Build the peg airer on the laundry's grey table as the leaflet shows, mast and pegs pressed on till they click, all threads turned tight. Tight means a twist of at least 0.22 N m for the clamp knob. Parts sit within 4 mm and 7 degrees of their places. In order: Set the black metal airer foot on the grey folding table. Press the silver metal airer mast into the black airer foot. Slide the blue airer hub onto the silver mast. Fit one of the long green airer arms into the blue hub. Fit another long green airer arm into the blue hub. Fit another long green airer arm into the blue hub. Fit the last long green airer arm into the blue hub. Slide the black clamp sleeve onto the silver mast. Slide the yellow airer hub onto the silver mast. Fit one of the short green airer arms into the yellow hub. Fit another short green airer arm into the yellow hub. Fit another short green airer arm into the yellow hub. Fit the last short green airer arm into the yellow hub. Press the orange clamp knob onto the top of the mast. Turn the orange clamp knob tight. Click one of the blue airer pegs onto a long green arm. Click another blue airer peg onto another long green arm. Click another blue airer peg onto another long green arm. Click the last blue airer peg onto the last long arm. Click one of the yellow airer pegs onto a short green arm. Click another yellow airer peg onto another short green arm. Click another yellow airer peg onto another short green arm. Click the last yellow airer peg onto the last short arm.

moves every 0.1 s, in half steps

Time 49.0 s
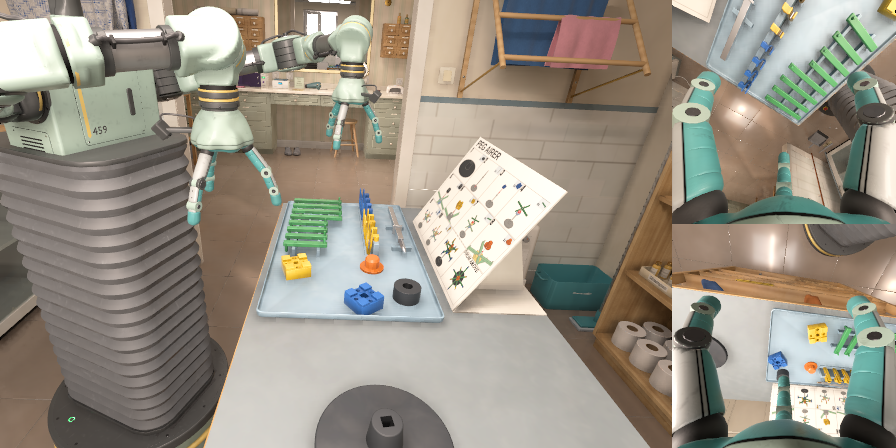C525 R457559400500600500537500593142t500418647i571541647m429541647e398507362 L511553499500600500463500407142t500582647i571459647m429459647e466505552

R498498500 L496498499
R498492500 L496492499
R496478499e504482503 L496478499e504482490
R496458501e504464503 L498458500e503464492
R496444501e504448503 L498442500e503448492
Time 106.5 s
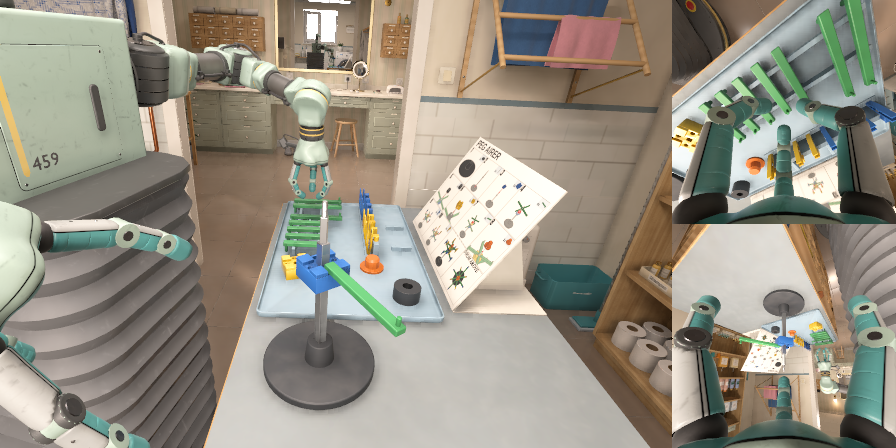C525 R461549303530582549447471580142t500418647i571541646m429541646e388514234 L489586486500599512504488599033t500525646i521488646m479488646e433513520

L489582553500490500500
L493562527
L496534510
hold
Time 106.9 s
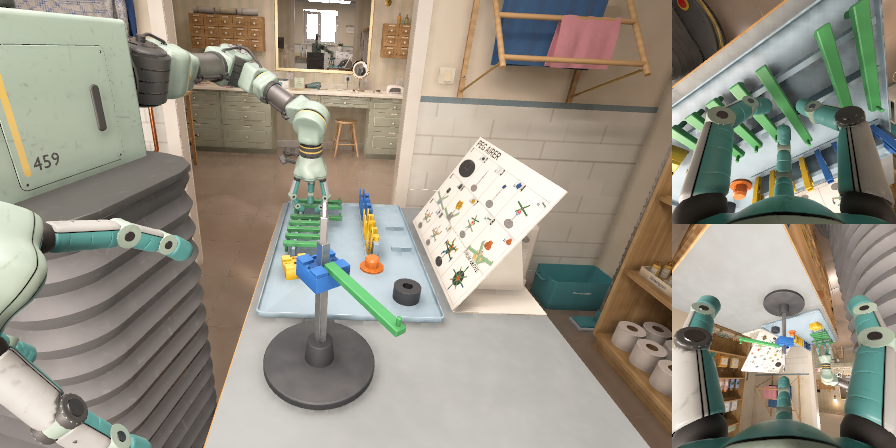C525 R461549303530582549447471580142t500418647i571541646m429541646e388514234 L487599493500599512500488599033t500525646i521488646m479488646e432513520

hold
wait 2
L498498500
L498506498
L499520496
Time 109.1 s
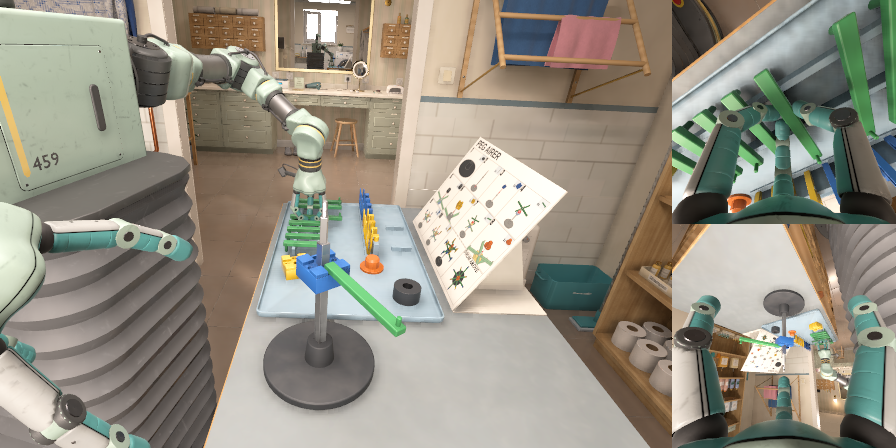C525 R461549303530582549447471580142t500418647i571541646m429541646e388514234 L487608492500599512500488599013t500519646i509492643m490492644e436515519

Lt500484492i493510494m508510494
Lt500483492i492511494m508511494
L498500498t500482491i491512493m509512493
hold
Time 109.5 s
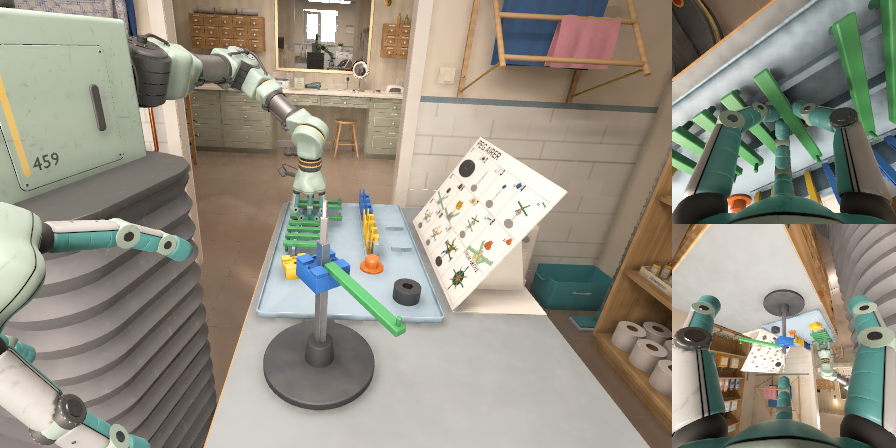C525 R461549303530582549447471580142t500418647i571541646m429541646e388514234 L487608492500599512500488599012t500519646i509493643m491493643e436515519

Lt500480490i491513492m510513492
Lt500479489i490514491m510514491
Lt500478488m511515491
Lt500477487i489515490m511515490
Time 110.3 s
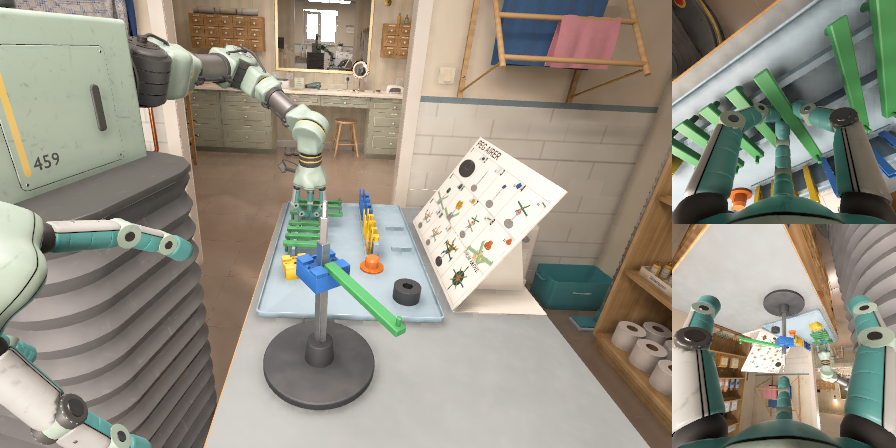C525 R461549303530582549447471580142t500418647i571541646m429541646e388514234 L487603491500599512499488599011t500519646i508493643m492493643e435514520

L505384470500496500500i487518487m514518487
L513372439500492500500
L519376412500486500500t500474484i486518486m514519486
L528390385500484500500t500475486i479514483m521514482
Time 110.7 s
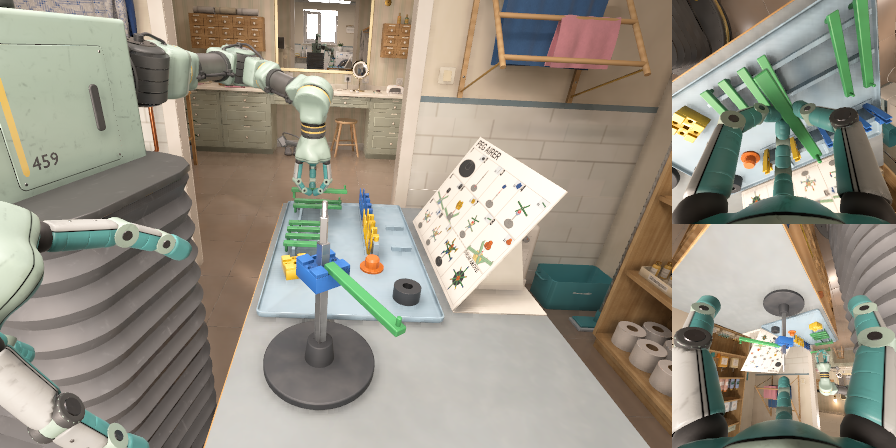C525 R461549303530582549447471580142t500418647i571541646m429541646e388514234 L490582481500599512494488599010t500519646i508493642m492494643e436513519

Re502500498 L531404371502482502500e619502460
Re502500498 L533418360502480502500e638496445
Re502500498 L533426356502478500500e645486428
L534436352500478500500
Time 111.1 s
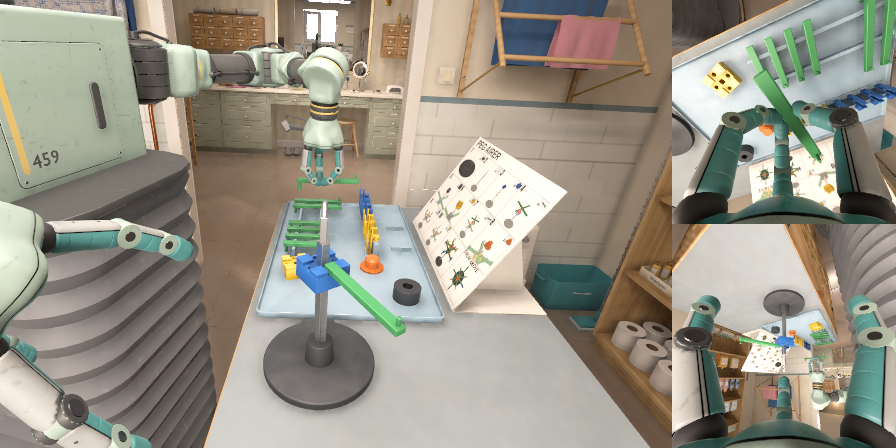C525 R462549303530582549447471580142t500418647i571541646m429541646e388514234 L495569459498599512484487598008t500519646i505493641m494493642e457513511

L532442349500478500500
L533448347500478500500
L535454346500478500500
L535460346500478500500
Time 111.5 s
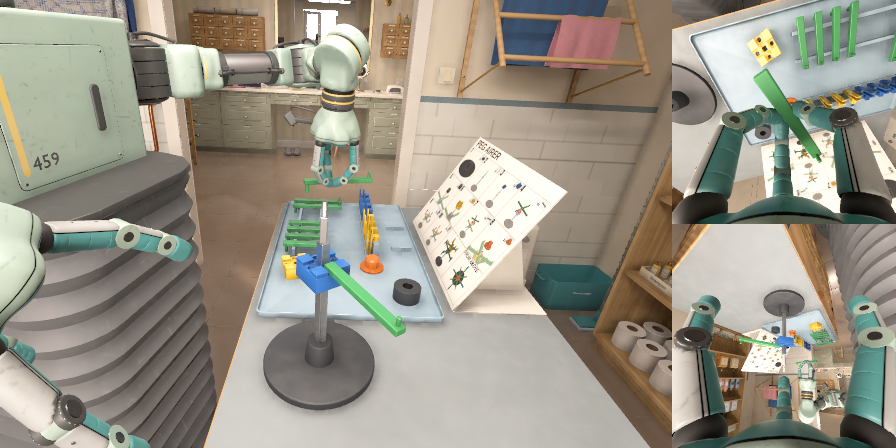C525 R461549303530582549447471580142t500418647i571541646m429541646e387514234 L501560433496599513471487595008t500519646i505493641m494493642e481510492

L535464346500478500500
L535470344500478500500
L535474344498476500500
L535482344498476500500
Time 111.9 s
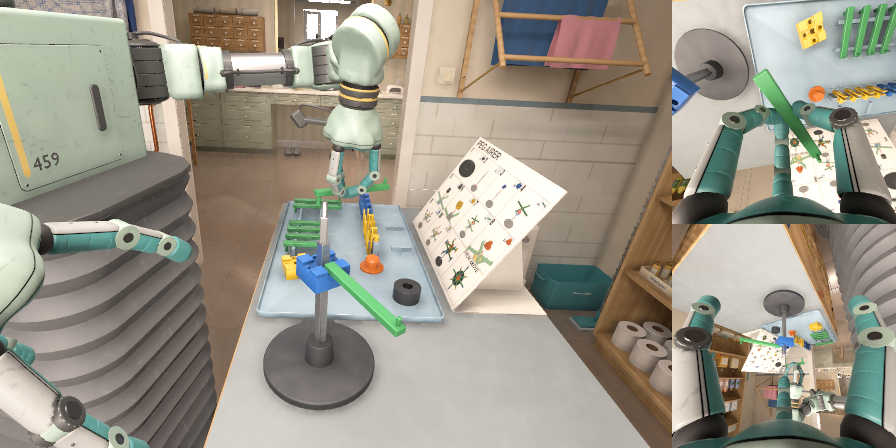C525 R461549303530582549447471580142t500418647i571541646m429541646e387514234 L508554402493599512456486589008t500519646i505493641m494493642e497508466

L535490346498478498500
L533504360500480498500
L527516381500482498500
L518528420
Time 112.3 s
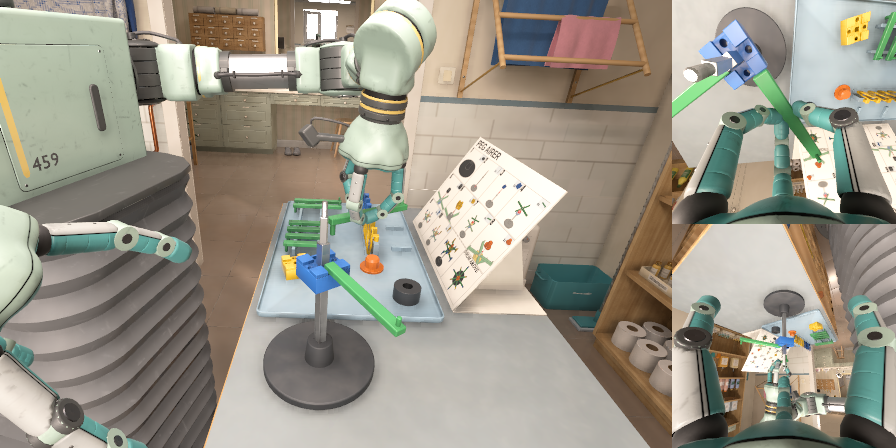C525 R461549303530582549447471580142t500418647i571541646m429541646e387514234 L514556377492599512446485583008t500519646i505493641m494493642e504508441

L510534455498494500500
L503526484
L500512498498498500500
hold
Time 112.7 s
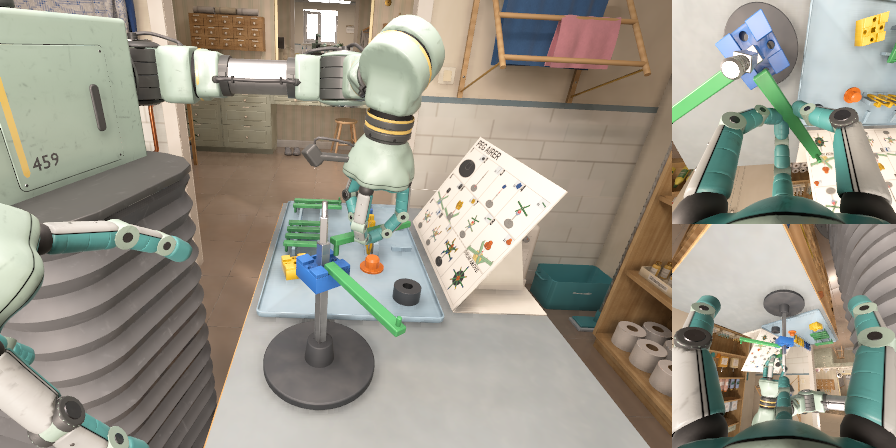C525 R461549303530582549447471580142t500418647i571541646m429541646e387514234 L515560374492599512444486582008t500519646i505493641m494493642e504512435

hold
hold
hold
hold
hold
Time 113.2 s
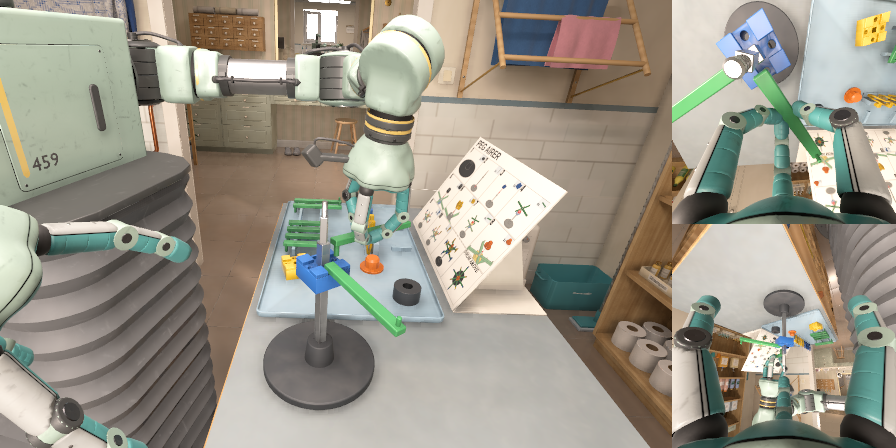C525 R461549303530581549447471580142t500418647i571541646m429541646e387514234 L515560373492599511444486582008t500519646i505493641m494493642e504512435

L499496506
hold
hold
L497498504
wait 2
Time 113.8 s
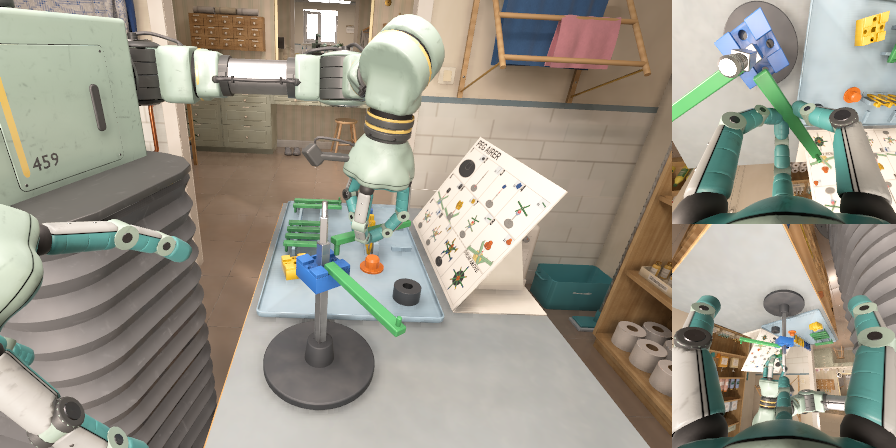C525 R461549303530581549447471580142t500418647i571541646m429541646e387514234 L515560374492599511444486582008t500519646i505493641m494493642e504512435

L495502503506498499500
L495506505514496500500
L495510503
L495510503
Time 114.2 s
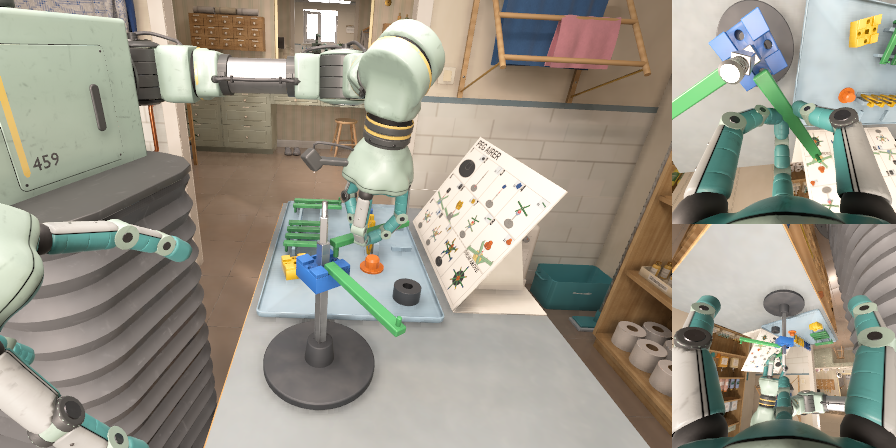C525 R461549303530582549447471580142t500418647i571541646m429541646e387514234 L514561374492598516443482580008t500519646i505493641m494493642e504511433

L496514501
L496514501
L497510504
hold
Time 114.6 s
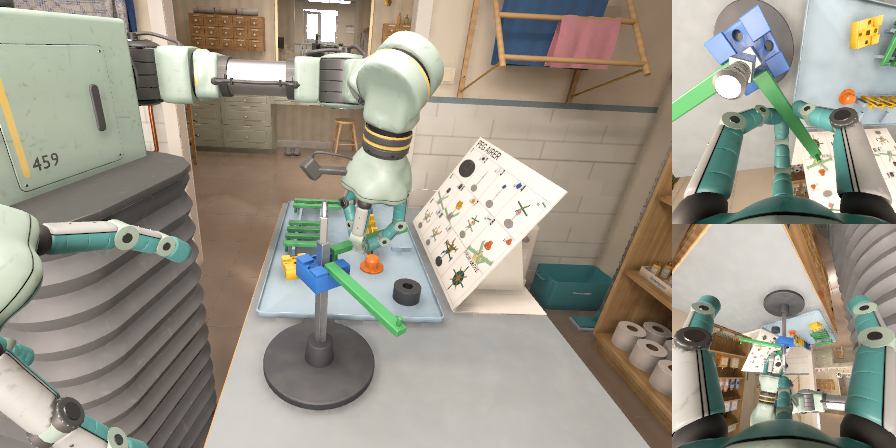C525 R461549303530582549447471580142t500418647i571541646m429541646e387514234 L514564374491598517443481580008t500519646i505493641m494493642e504512433

hold
L498498502
hold
hold
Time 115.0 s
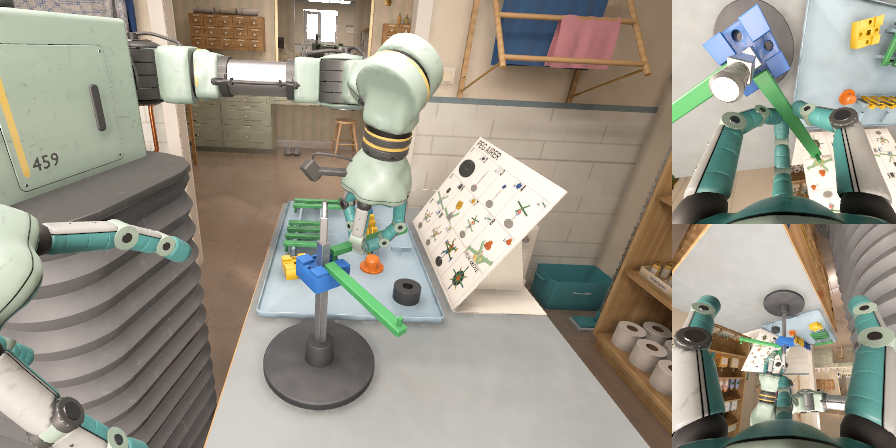C525 R461549303530581549447471580142t500418647i571541646m429541646e387514234 L514564374492598517443481580008t500519646i505493641m494493642e504513433

L498504502
L497512504
L497514504
L497510504i483514485m518514484
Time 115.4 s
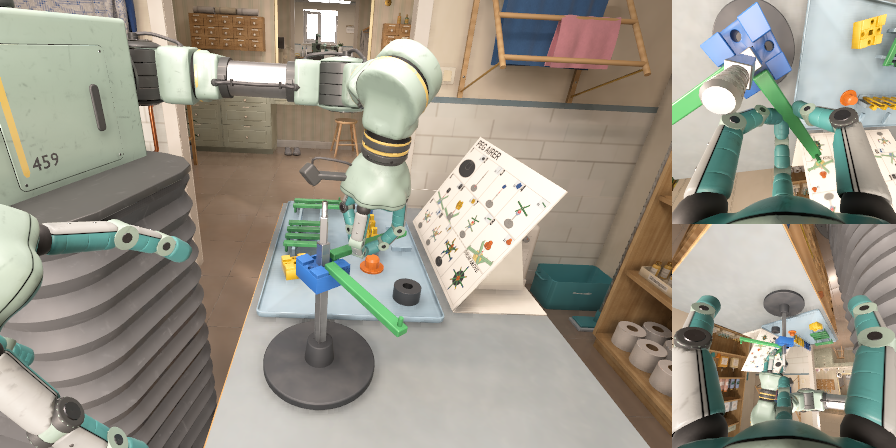C525 R461549303530582549447471580142t500418647i571541646m429541646e387514234 L514566374491598517443481580008t500519646i505493641m494493642e504514433

Lt500482491i489510492m512510491
L500502502t500494497i503502501m498502500
Lt500504500i514496505m487496504
Lt500505501i516495505m485495505
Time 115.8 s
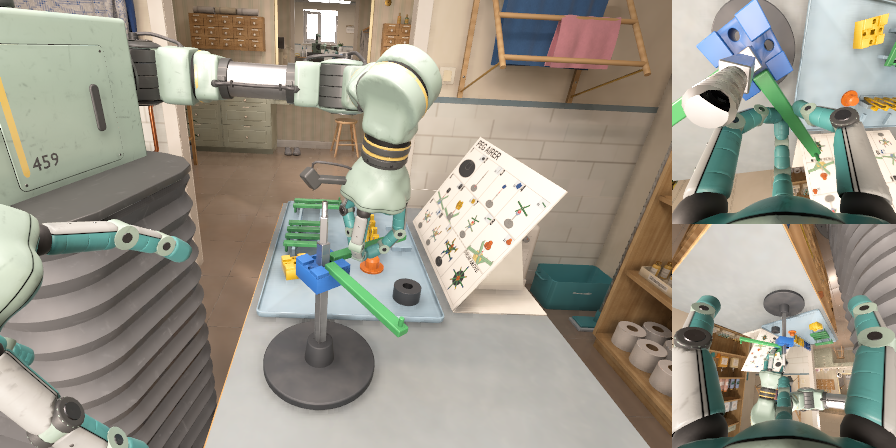C525 R461549303530581549447471580142t500418647i571541646m429541646e387514234 L514567374491598517442481580013t500520646i507492643m492492643e504515433

Li517495505m484495505
Lm492497503
Li503499501m498499500
Lt500504500i505497501m498499500
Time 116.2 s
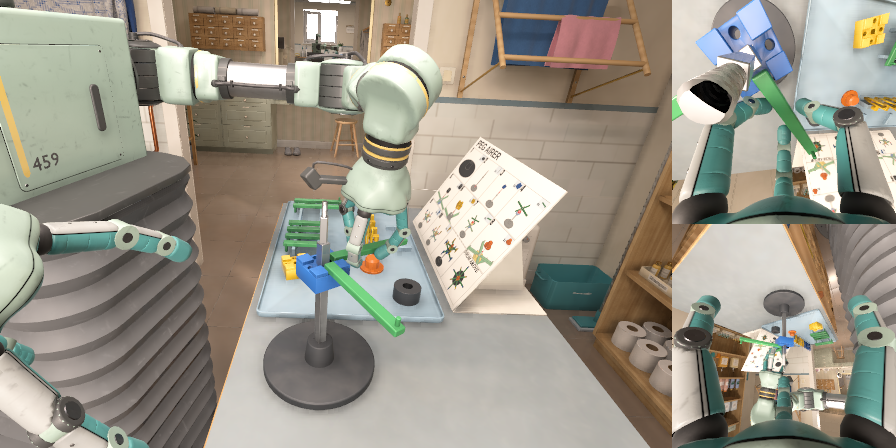C525 R461549303530582549447471580142t500418647i571541646m429541646e387514234 L514567374491598517442481580033t500524647i521488647m478487647e504515433

L499498504i506497500m498499499
L503498507
hold
L501498506i505498501
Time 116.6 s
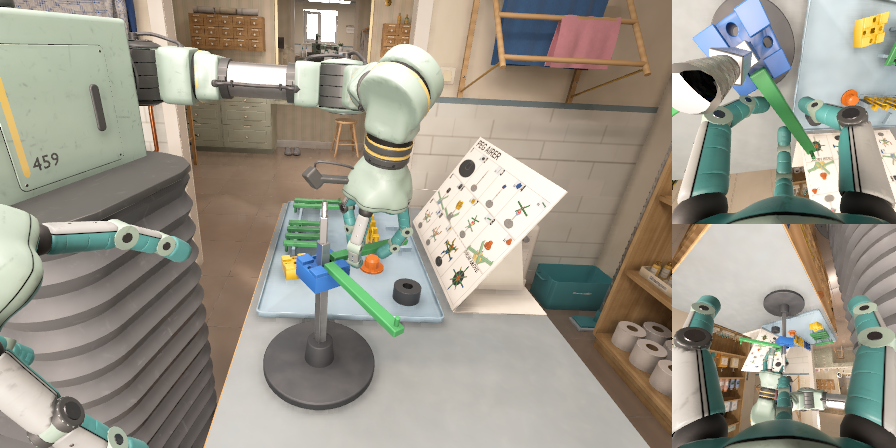C525 R461549303530581549447471580142t500418647i571541646m429541646e387514234 L515567375491598517442481580039t500527647i524486646m476487646e504514433

L499498504
hold
Li502499500
Li501499500
hold
L498494502i500499500
L500478500
L500460500
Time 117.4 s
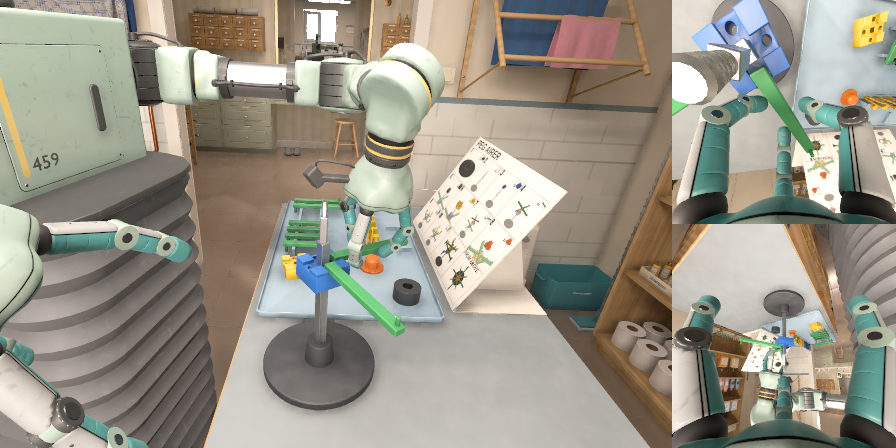C525 R461549303530582549447471580142t500418647i571541646m429541646e387514234 L515566375491598517443481580041t500528647i526485647m476486646e504514433

L498446514500502500500i499501500
L492444537500504500500t500497500i497502500m503501500
L482454578500510502500i496503500
L476468616498514502500t500496499i497502499m504502499
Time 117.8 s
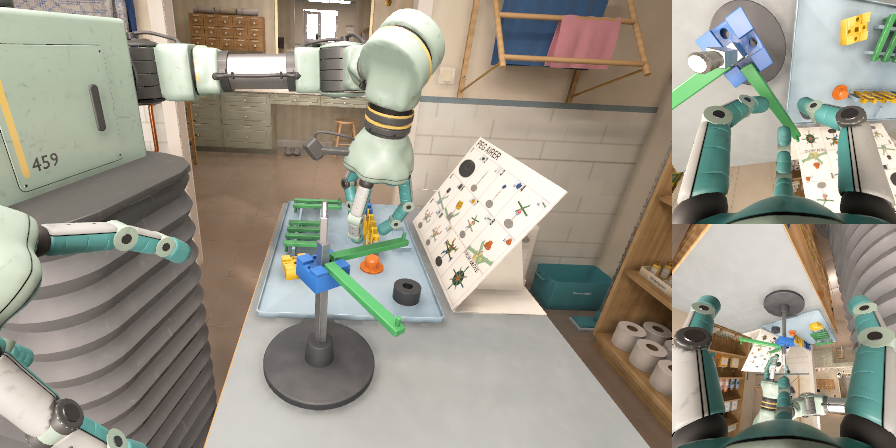C525 R461549303530581550447471580142t500418647i571541646m429541646e387514234 L515558378492598518444481581038t500526647i524486647m477487646e504507438

L469484643498518502500t500490496i489507495m512507495
L467494653498520500500t500499500i499501500m500501500
L463504654498520500500t500502501m498499501
L463512654498520502500
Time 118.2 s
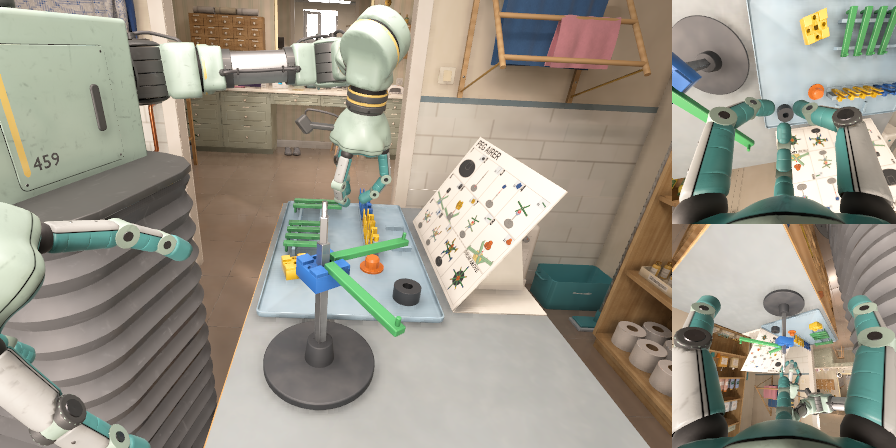C525 R461549303530581549447471580142t500418647i571541646m429541646e387514234 L510556405494598517454483587027t500522646i519489645m482490645e498506464

L463518652498520502500
L465522654498518502500
L463524652498518500500
L463528652498518500500
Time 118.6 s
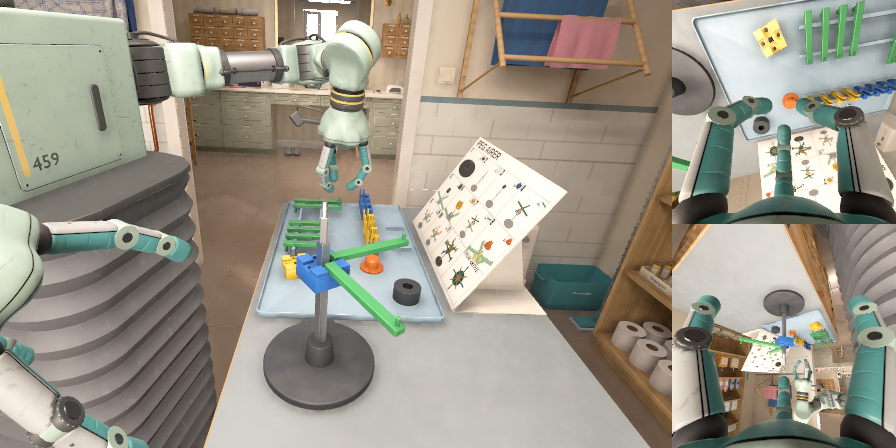C525 R461549303530581549447471580142t500418647i571541646m429541646e387514234 L505559428495599515463484592032t500524647i521488646m479488646e483508489

L464530650500520500500
L464534650500520502500
L464538648500520502500
L464542648498518502500
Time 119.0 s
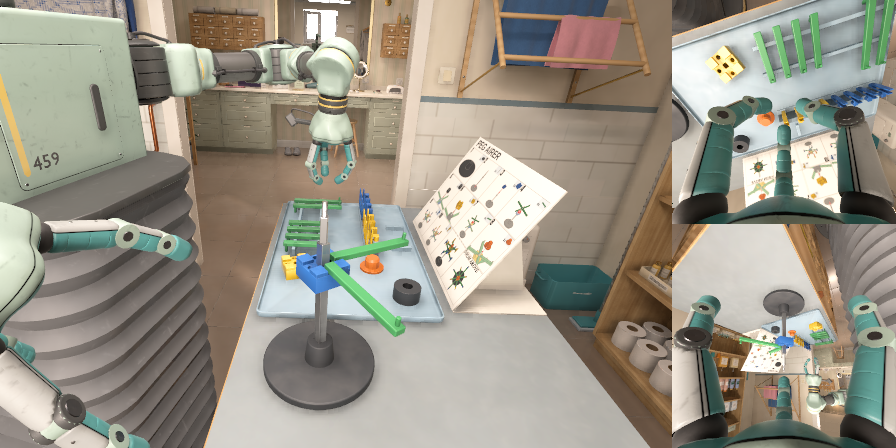C525 R461549303530582549447471580142t500418647i571541646m429541646e387514234 L499565455497599515475485596032t500524647i521488646m479488646e462511508

L466546646498518500500
L467548644498518500500
L465554642500518500500
L465558640500518500500
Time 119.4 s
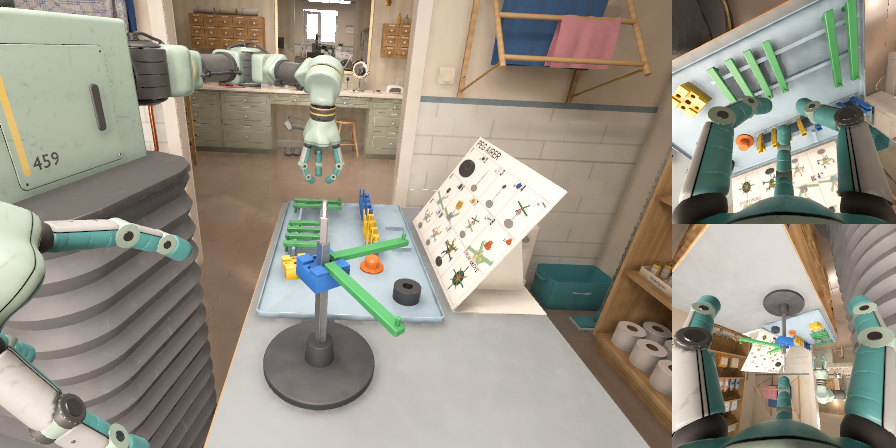C525 R461549303530582549447471580142t500418647i571541646m429541646e387514234 L493575483498599513487487598032t500524647i521488646m479488646e439513519

Re504500503 L468568635498518498500e405508520
L470576627498516498500
L474582605498514498500
L480582582500510500500
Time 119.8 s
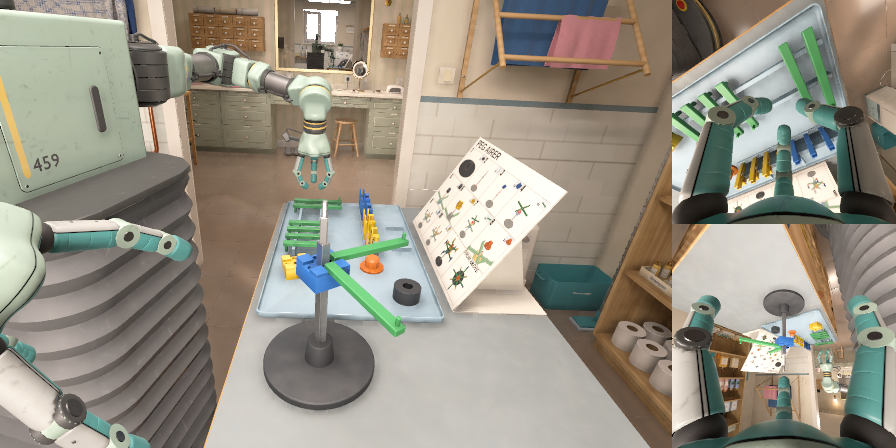C525 R461549303530582549447471580142t500418647i571541646m429541646e388514234 L489586503500599512496488599033t500524647i521488646m479488646e424514522

L487572551
L492554525
L495530507
L496512499
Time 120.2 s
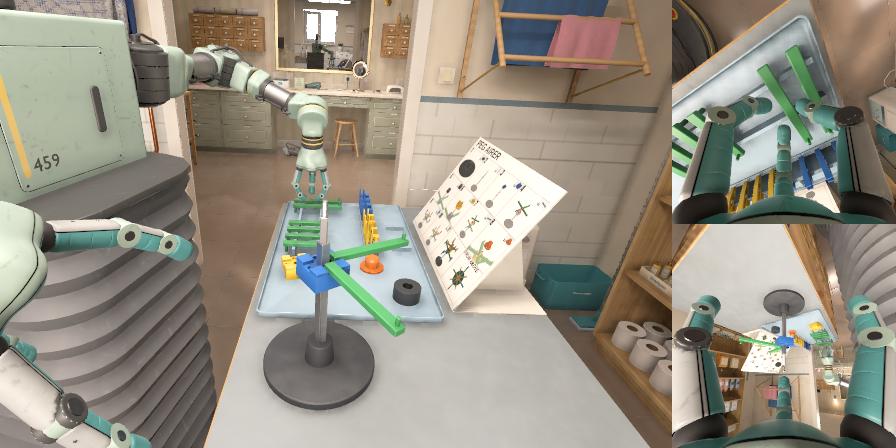C525 R461549303530582549447471580142t500418647i571541646m429541646e388514234 L487598512499599512499488599033t500524647i521488646m479488646e424514522

hold
hold
hold
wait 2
L498496498
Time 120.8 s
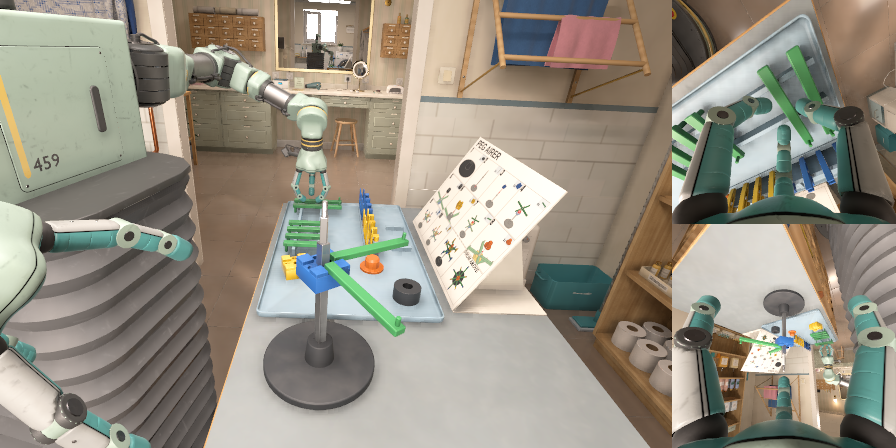C525 R461549303530582549447471580142t500418647i571541646m429541646e388514234 L487599512500599512499488599033t500524647i521488646m479488646e424514522

L499496496
hold
hold
hold
L498512500
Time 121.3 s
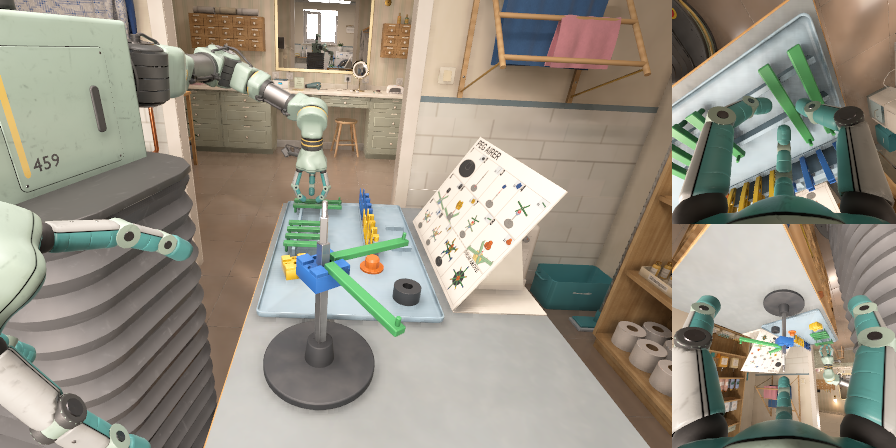C525 R461549303530582549447471580142t500418647i571541646m429541646e388514234 L487599512500599512499488599033t500524647i521488646m479488646e424514522

L500528500t500498500i498501500m502501500
L500538500t500495498i494503498m506503498
L500536500t500497500i497501500m502501500
L498528500t500495498i494503498m505503498
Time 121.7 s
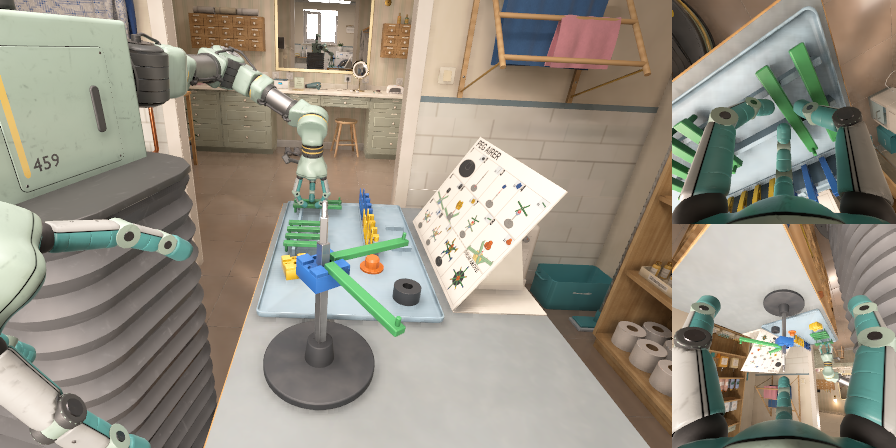C525 R461549303530582549447471580142t500418647i571541646m429541646e388514234 L488605512500599512499488599025t500521646i518490645m482490645e427515521

L496518499t500488495i486508493m514508493
L496508499t500499500i498501500m501501500
Lt500493497i494505497m506505497
Lt500487494i488509493m511508493
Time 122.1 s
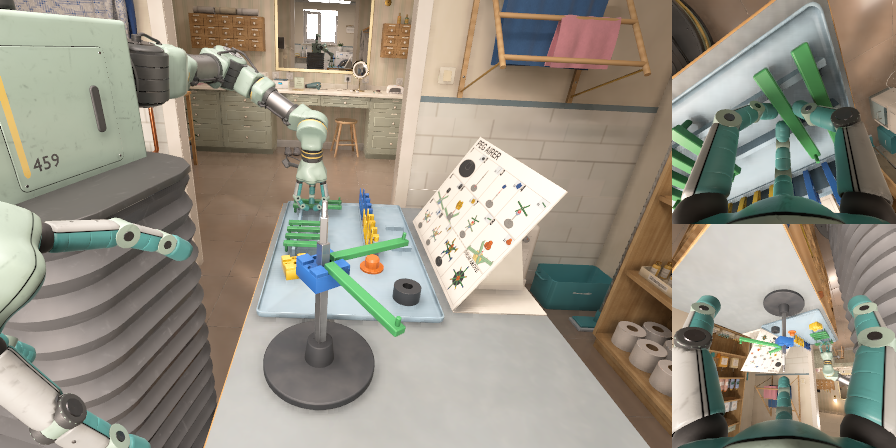C525 R461549303530582549447471580142t500418647i571541646m429541646e388514234 L487607512500599512499488599018t500520646i512491644m487491644e428515521

Lt500483492i483512489m517511489
L498500500t500478488i478515483m522514484
Lt500477487
Lt500476487i482515485m518514486
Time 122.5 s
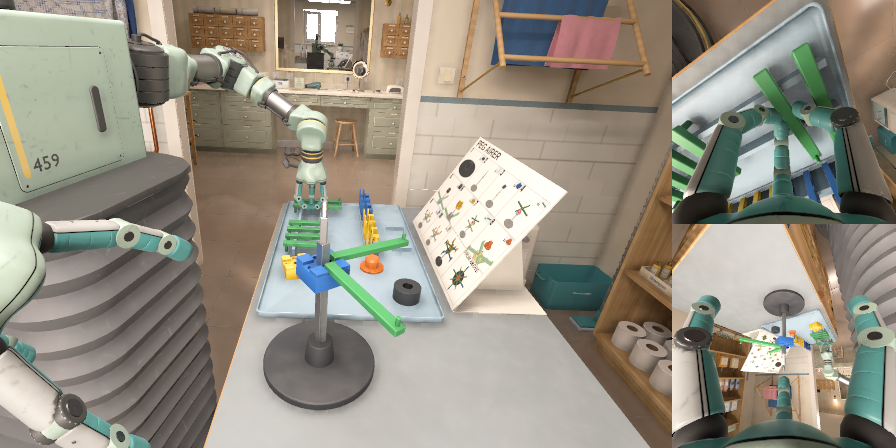C525 R461549303530582549447471580142t500418647i571541646m429541646e388514234 L487608512500599512499488599009t500518645i506493641m494493641e428515521

hold
hold
L498476500
L498450498500504500500
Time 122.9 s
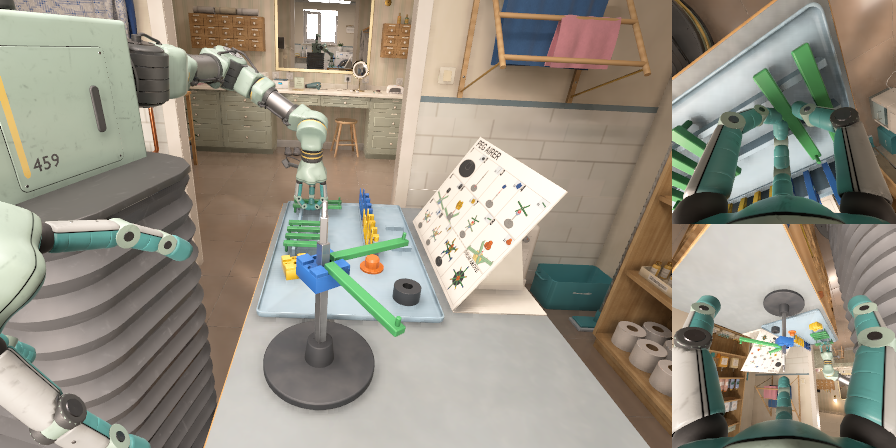C525 R461549303530582549447471580142t500418647i571541646m429541646e388514234 L487607512500599512499488599009t500518645i506492641m495492641e428515521

L500410486500514500500e467494502
L499384469500528500500e467496504
L500372439498554498500
L500378409498580498500
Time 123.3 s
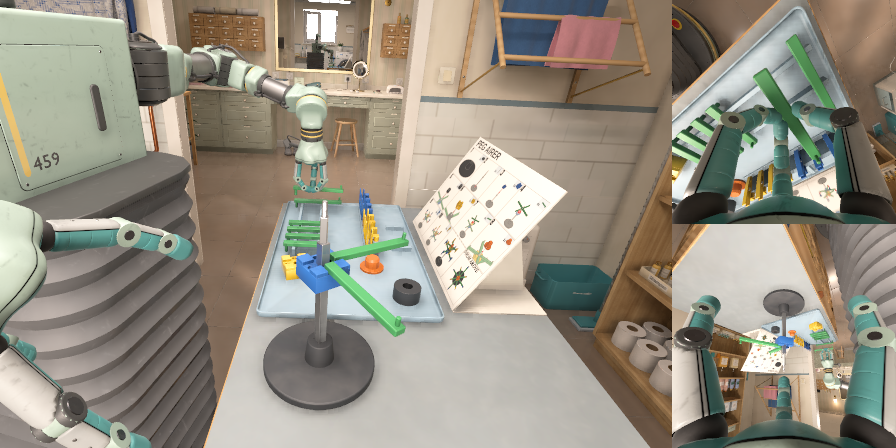C525 R461549303530582549447471580142t500418647i571541646m429541646e387514234 L488590507502599512514488598009t500518645i506492641m495492641e422514522

L500392384498604498500
L502406372498616498500
L503422367498622498500
L501432364496624497500
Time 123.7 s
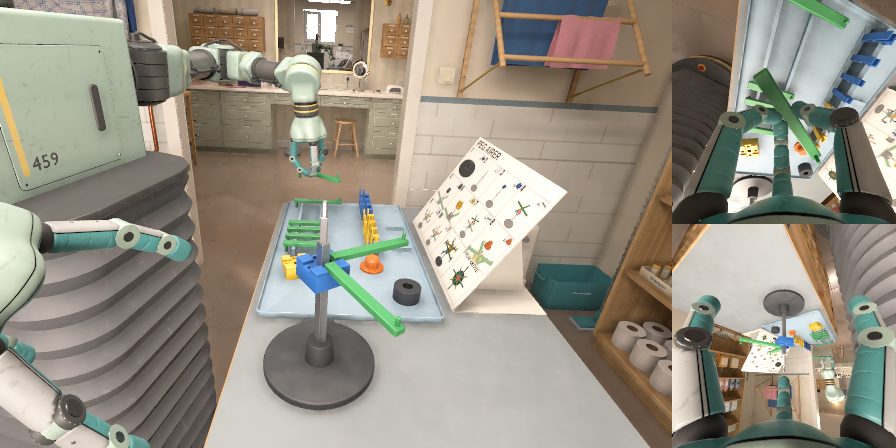C525 R461549303530582549447471580142t500418647i571541646m429541646e388514234 L488573486510599507571488569009t500518645i506492641m495492641e424512522

L501442366496624497500
L501448366496624497500
L503454367496624497500
L503458365497624495500
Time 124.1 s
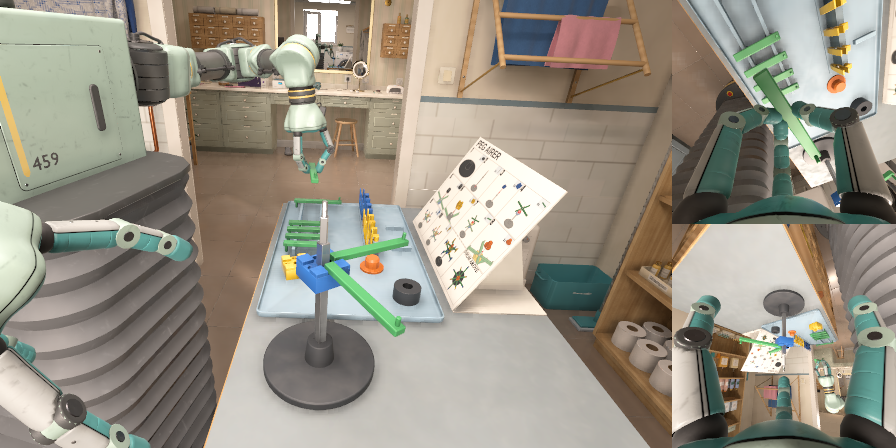C525 R461549303530582549447471580142t500418647i571541646m429541646e388514234 L489563462513599496599487502009t500518645i506492641m495492641e438511519

Re502500498 L503462365497624495500e617496457
L503464365497624495500e621490446
L505466367496622497500e625484434
L505472367496622497500
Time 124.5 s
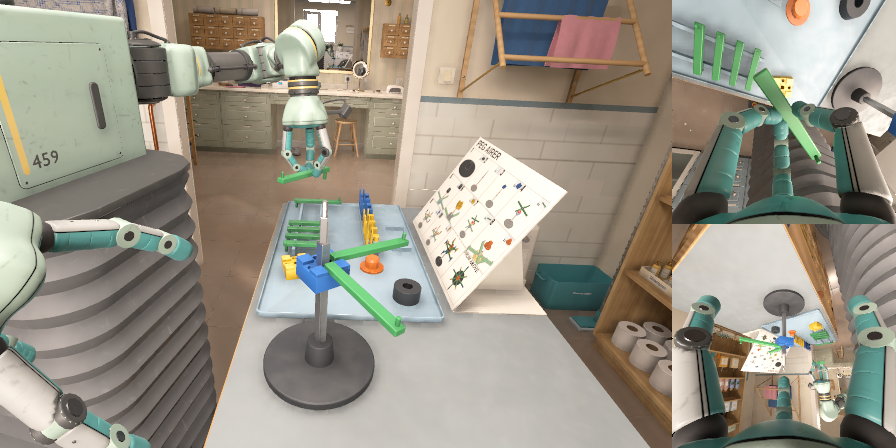C525 R461549303530582549447471580142t500418647i571541646m429541646e387514234 L490557438508599486573485434009t500518645i506492641m495492641e458510510

L505476367496622497500
L505478365497624495500
L503482365497624495500
L504486363497624495500
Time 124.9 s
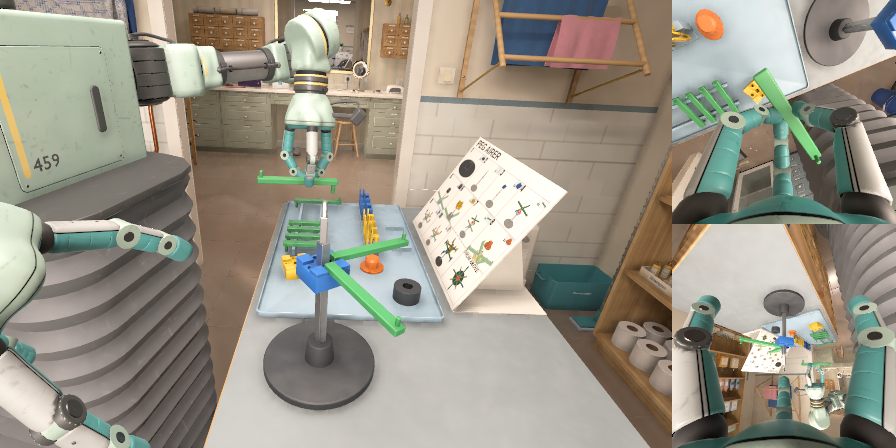C525 R461549303530582549447471580142t500418647i571541646m429541646e388515234 L490554414498598483509483402009t500518645i506492641m495492641e480507493

L504492363496624497500
L503498367496622497500
L503508377496612497500
L502518395496596497500
